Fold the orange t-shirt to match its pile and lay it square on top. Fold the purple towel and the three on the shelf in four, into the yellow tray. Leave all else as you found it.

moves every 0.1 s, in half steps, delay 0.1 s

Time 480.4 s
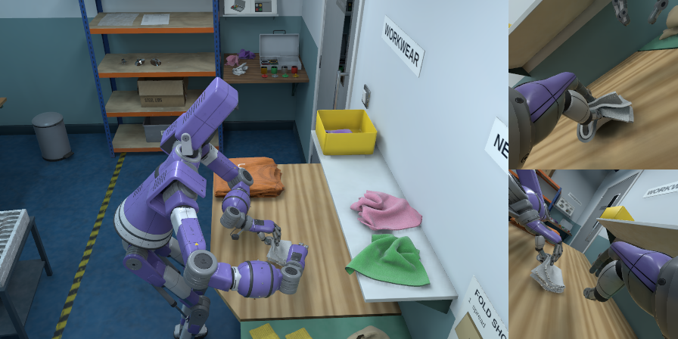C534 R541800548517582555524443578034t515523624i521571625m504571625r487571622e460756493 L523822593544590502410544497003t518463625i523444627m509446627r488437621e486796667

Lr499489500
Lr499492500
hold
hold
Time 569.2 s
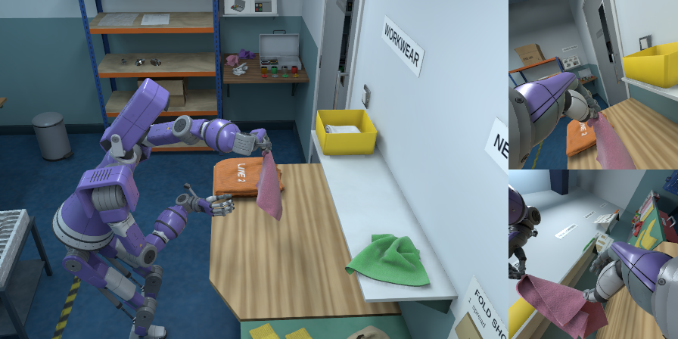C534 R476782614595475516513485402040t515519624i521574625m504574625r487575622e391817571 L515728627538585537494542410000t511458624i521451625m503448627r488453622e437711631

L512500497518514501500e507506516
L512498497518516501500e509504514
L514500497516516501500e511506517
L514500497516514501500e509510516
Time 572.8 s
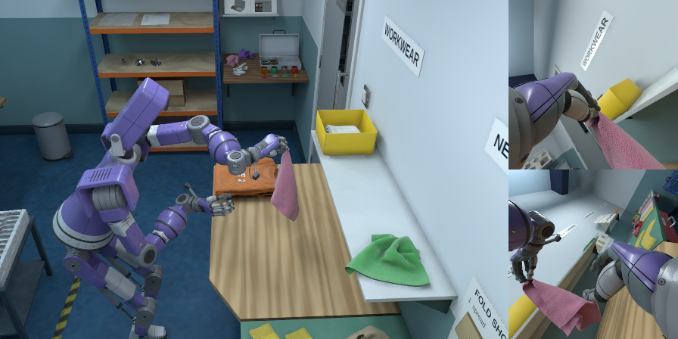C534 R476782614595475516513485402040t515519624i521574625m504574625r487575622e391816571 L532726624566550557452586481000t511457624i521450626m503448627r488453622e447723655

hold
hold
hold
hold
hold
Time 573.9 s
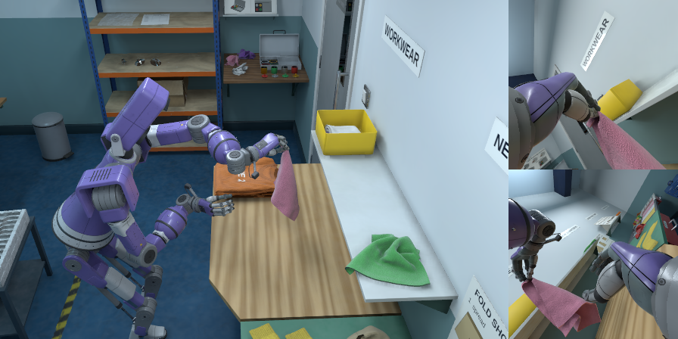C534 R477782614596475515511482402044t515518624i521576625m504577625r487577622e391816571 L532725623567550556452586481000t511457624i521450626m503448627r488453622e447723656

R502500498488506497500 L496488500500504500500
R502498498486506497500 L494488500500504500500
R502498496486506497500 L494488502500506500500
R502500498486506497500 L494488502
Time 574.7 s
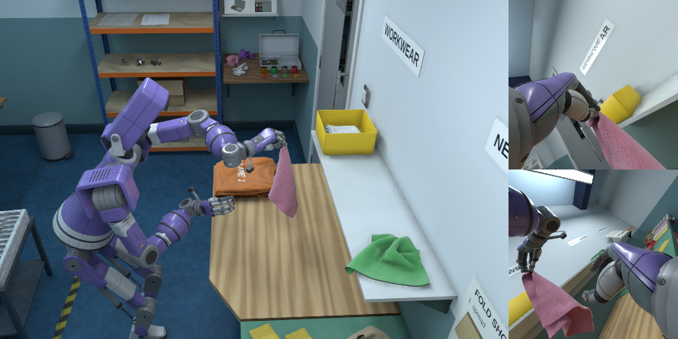C534 R477782613596475512501462407045t515517624i521576625m504577625r487577622e393816569 L529720623570550551451586484000t512457624i521450626m503448627r488453622e446720661

R504498496482508497500 L494484502500506500500
R504498496480508497500e515500487 L492484502500506500500
R504500498480508497500 L492484500500508500500
R504500496478508497500 L492482500500508500500
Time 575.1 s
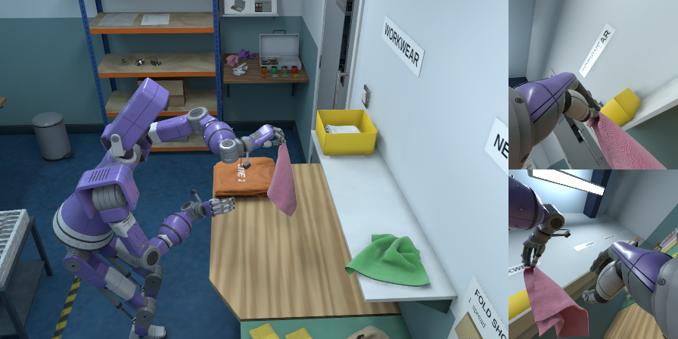C534 R478782612596474510495450413045t515517624i521576625m504577625r487577622e395816568 L528717623573550548450586486000t512457624i521450626m503448627r488453622e445718664

R504498496478508495500 L492480502500508500500e493482516
R504500496478510495500 L492482500502508500500
R504500496478510495500 L494482502500508502500
R506500496478510497500 L492480502500508500500
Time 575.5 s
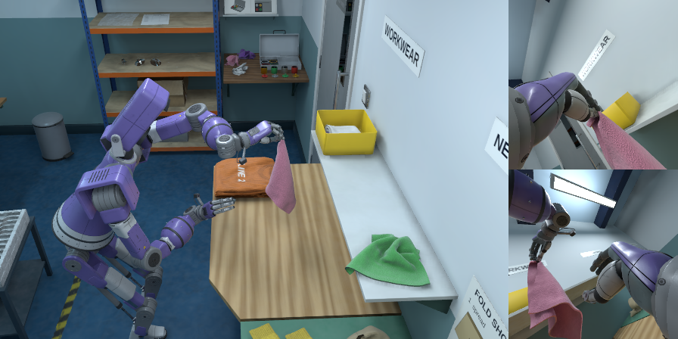C534 R479781611596473507488438423045t515517624i521576625m504577625r487577622e397816565 L527713623575549544450586490000t512457624i521450626m503448627r488453622e444715668

R506498496476510497500 L492482502500508500500
R506500496476510497500 L492484500500508500500
R506500496476510495500 L492482500500508500500
R506500498474512495500 L492480500500510500500
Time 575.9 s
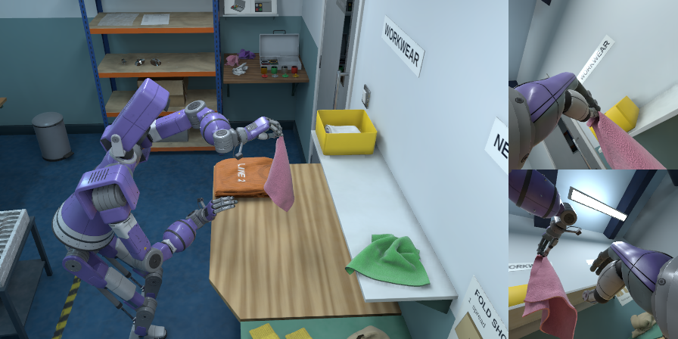C534 R480781610596471505481426436045t515517624i521576625m504577625r487577622e398815562 L525709623578550539449586492000t512457624i521450626m503448627r488453622e443714671

R506498498474512495500 L492480502500510500500
R506500496474510497500e515494479 L492482502500508500500
R506500496472510497500 L492482502500508500500
R508500496472512495500 L492482500500510500500
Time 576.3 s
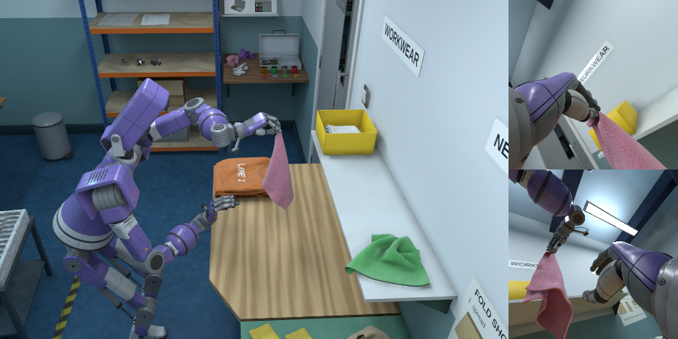C534 R482781610595469503474416453045t515517624i521576625m504577625r487577622e401814559 L523705623580549534449586496000t512457624i521450626m503448627r488453622e442712675

R508498498474512495500 L492484500500510500500
R508498498474512495500 L494484502500510500500
R508500498472512497500 L494484502500510500500
R508500498472512497500 L494484502500510500500
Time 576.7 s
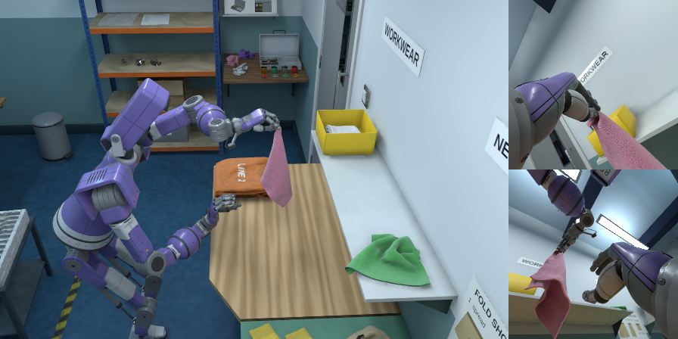C534 R483781609594466501468409472045t515517624i521576625m504577625r487577622e403813556 L522702623582549528449586499000t512457624i522449626m502448627r488453622e440711678

R506500500472512495500 L494484502500510500500e491490516
R506500500472512495500 L494486500500510500500e491490516
R504500500482506497500 L496492500
hold
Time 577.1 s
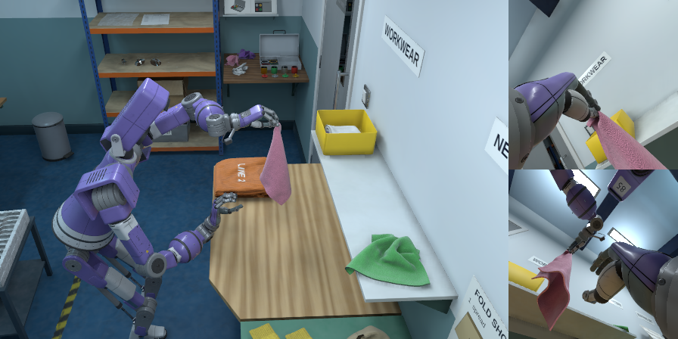C534 R485780609593463500464407494045t515517624i521576625m504577625r487577622e404812552 L521699623584549523449586503000t512457624i522449626m502448627r488453622e439710682

hold
hold
hold
R504500500488506497500 L498494502500504500500
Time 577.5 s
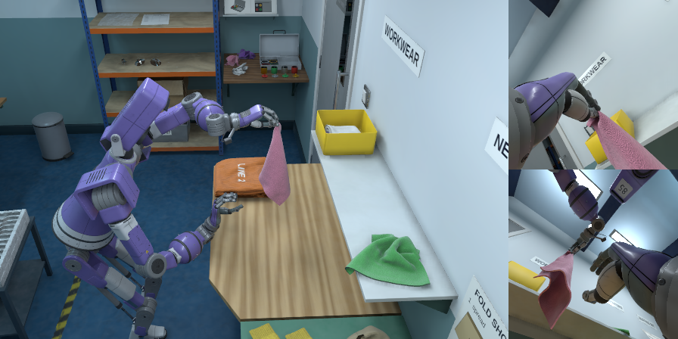C534 R485781609593463500463407494045t515517624i521576625m504577625r487577622e404812551 L521699623584549523449586503000t512457624i522449626m502448627r488453622e439710682

R508500500476514493500 L496490502500506500500
R510500500472518491500 L494486502500506500500
R510500500470518491500 L494488500500506500500
R510500500470518491500e515492483 L494488500
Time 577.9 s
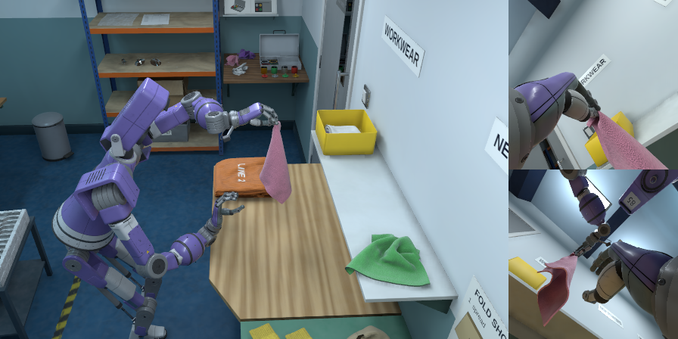C534 R486780609591459497459409512045t515517624i521576625m504577625r487577622e405811550 L520697623585549520449586505000t512457624i522449626m502448627r488453622e438709684

R510500500470518491500e515492483 L496488500500504500500
R510500502472518491500e511492486 L496488500500504500500
R510500500472520491500e509492488 L496486502500504500500
R510500500472520491500 L494488502500504500500
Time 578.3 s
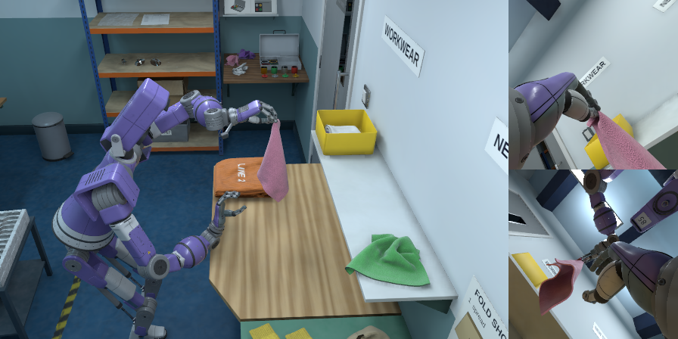C534 R488780609588452495457417536045t515517624i521576625m504577625r487577622e408809547 L519694623585549517449586506000t512457624i522449626m502448627r488453622e437709685

R510500500470518491500 L496490500500504500500
R512500501472516493500 L496490500500504500500
R512500501472516491500 L496490500500504500500
R510500500474518491500 L496490500500504500500
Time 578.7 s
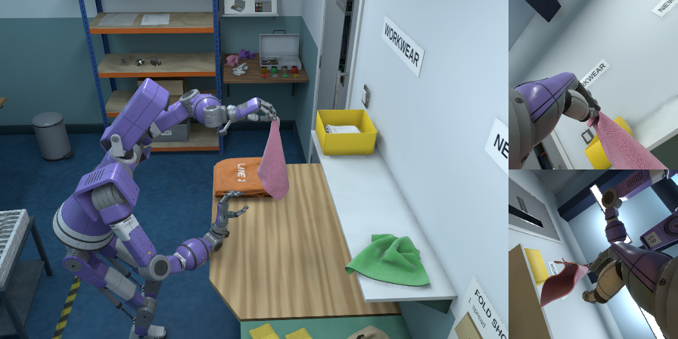C534 R490780609584445494458430557045t515517624i521576625m504577625r487577622e409808544 L518692623586549515449586507000t512457624i522449626m502448627r488453622e436708686

R510502500474518491500 L496492500500504500500
R510502500474516493500 L496492500500504500500
R512500501474516493500 L496492500500504500500
R512500501474516493500 L498492502500504500500
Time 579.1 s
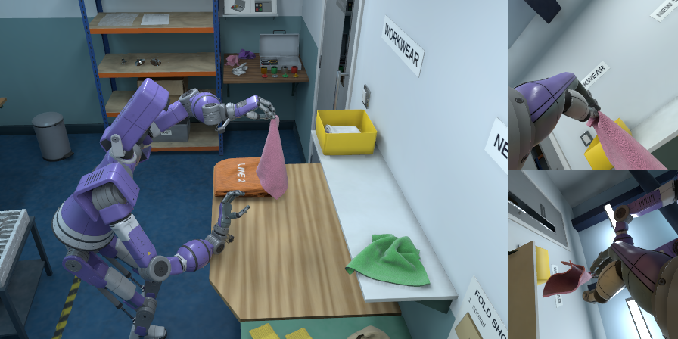C534 R492780610579439495463445575045t515517624i521576625m504577625r487577622e410807542 L517690623586549513450586509000t512457624i522449626m502448627r488453622e436708687

R510500500476516493500 L498492502500504500500
R510500500476516493500 L498492502500504500500
R510500500476514493500 L496494500500504500500
R510500500478514493500e509490484 L496494500500504500500
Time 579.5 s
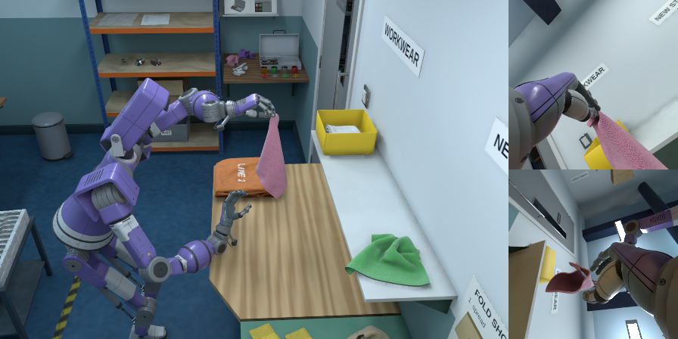C534 R494780610575434497470461587045t515517624i521576625m504577625r487577622e411805539 L517689623586549510450586510000t512457624i522449626m502448628r488453622e435707689

R510500500478514493500e509490486 L498494500500504500500
R510500500478514493500 L498494500
R510498500480512493500 L498496500500504500500
R510500500480512493500 L498496500
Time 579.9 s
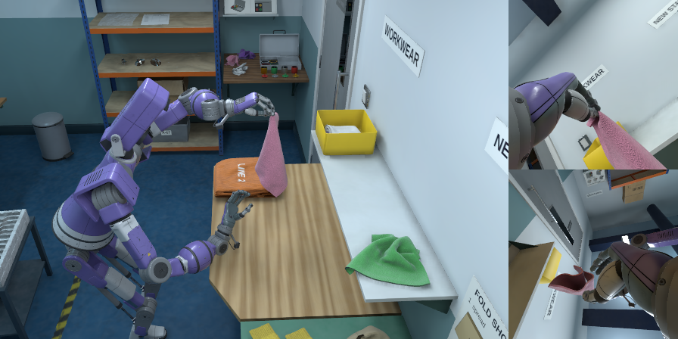C534 R496780610572430499476475594045t515517624i521576625m504577625r487577622e412804537 L516688623587549509450586511000t512457624i522449626m502448628r488453622e435707689

R508500500482512493500
R508500500482512495500 L498496500500502500500
R508500500482510495500 L498496500500504500500
R508500500484510495500
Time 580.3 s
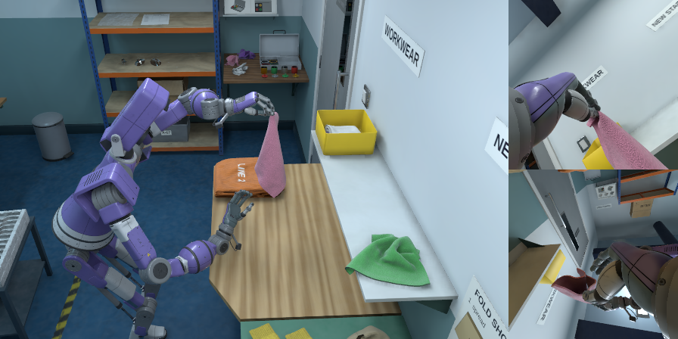C534 R498779610568427503485490598045t515517624i521576625m504577625r487577622e412803535 L516687623587549507450586512000t512456624i522449626m502448628r488453622e434707690

R508500500486510495500 L500498500500502500500
R506500500486510495500 L500498500
R506500500486508495500 L498496502500502500500
R506500500486508495500 Le494492504
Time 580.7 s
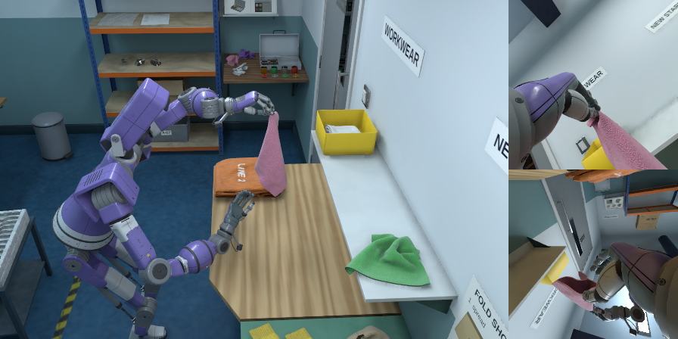C534 R499779610566425506492501600045t515517624i521576625m504577625r487577622e412803534 L516687623587549505450586513000t512456624i522449626m502448628r488453622e434707691

R506498500488508497500 L498498500500502500500
R506498500490506498500
R506500500490506498500 L500500500500502502500
hold
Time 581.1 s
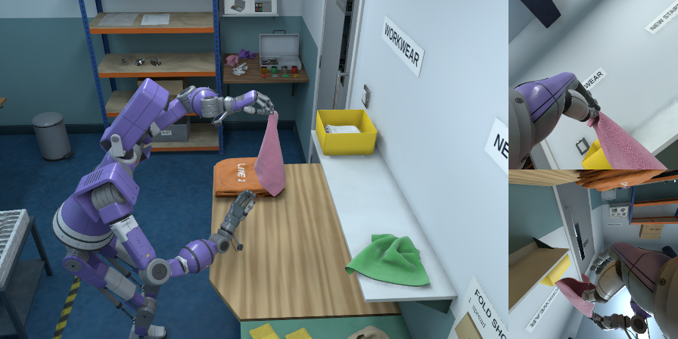C534 R501779611565424510497510599045t515517624i521576625m504577625r487577622e412802534 L516686623587549505451586514000t512456624i522449626m502448628r488453622e433706691

hold
R498500500500500500500
hold
hold
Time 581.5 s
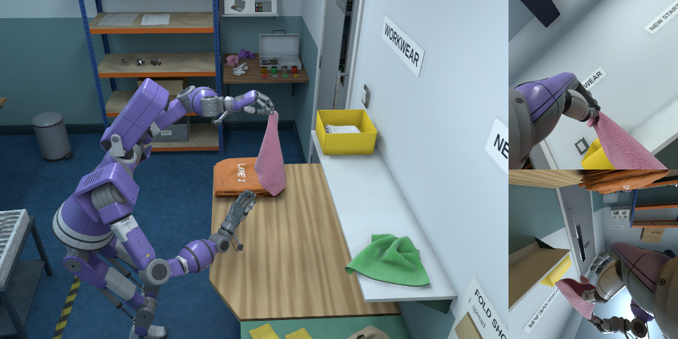C534 R501779611564424510498512599045t515517624i521576625m504577625r487577622e412802534 L516686623587550504450586514000t512456624i522449626m502448628r488453622e433706692

hold
hold
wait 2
R510500498t500504500i500497500m500496500r500496500
R520498495t500505500i500496500m500495500r500495500
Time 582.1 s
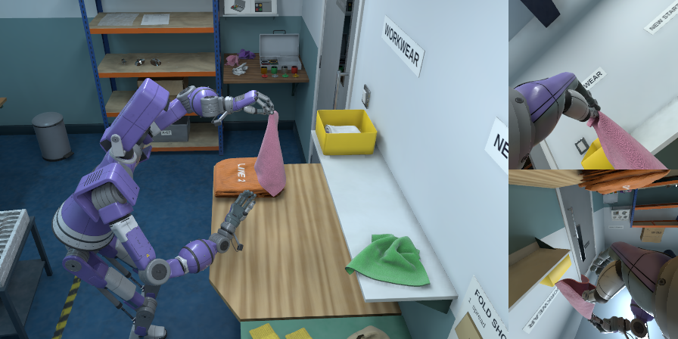C534 R501779611564424510498512599045t515517624i521576625m504577625r487577622e412802533 L516686623587550504450586514000t512456624i522449626m502448628r488453622e433706692

R528496493t500501500i500500501m500499500
R532494493t501509499i500496500m500498500
R536492496t500501500i500498500
R538488496t500506499i500496499m500497499
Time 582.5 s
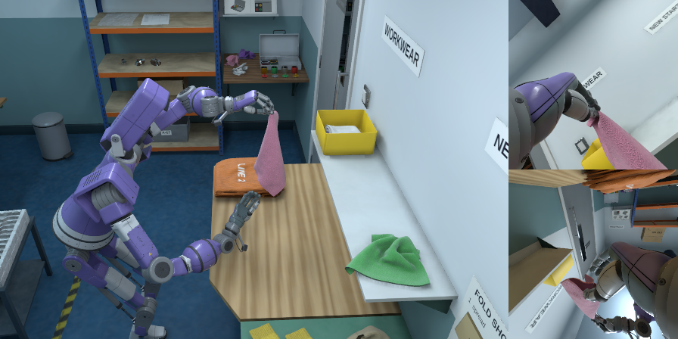C534 R506778609564424510498512599037t515522624i521574626m504574625r487572622e416800535 L516686623587550504450585514000t512456624i522449626m502448628r488453622e433706692

R538486498t500497500i501500500m500499500
R538484500i500501500
R534478501t500497501
R530474501
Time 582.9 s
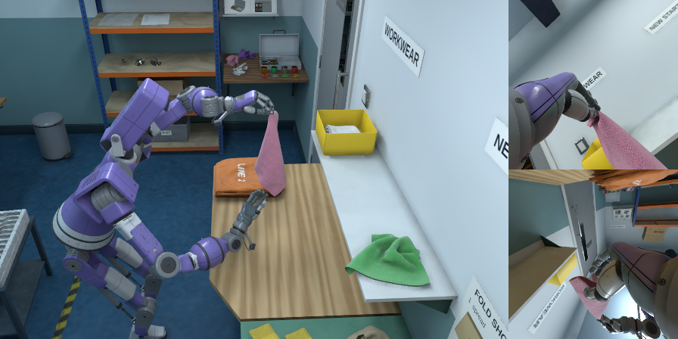C534 R514776609564424510498512599033t515523624i521571625m504571625r487572622e422797537 L516686623587550504450586514000t512456624i522449626m502448628r488453622e433706691

R526474503e524480503
R522472503
R518474503
R512478503
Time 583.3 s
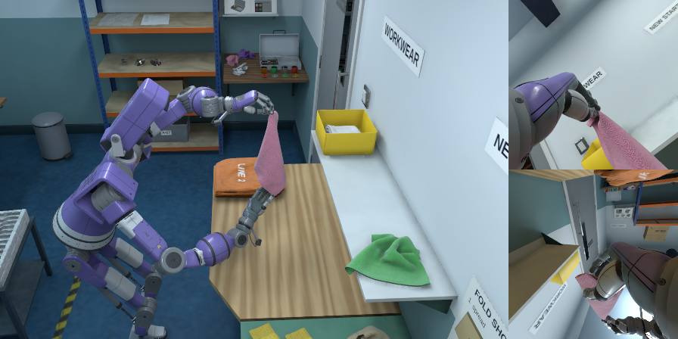C534 R519771610564424510498512599035t515522625i521572625m504571625r487572622e426793538 L516686623587550504450585514000t512456624i522449626m502448628r488453622e433706691

R506486502
hold
hold
hold
